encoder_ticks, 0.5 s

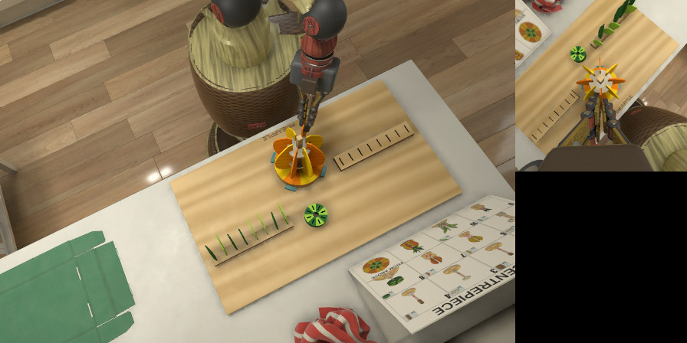R joints -31 -25 27 126 -19 45 69, 360 126 184, 24 -12 -96, -43 -90 1, 2. Torso joints 137. Camera 780 29 1028, -34 -4 -94, 12 99 -8
1694,1763,2354,3483,1834,2561,2837,2,137

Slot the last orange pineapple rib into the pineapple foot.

1694,1763,2360,3487,1831,2548,2842,0,138
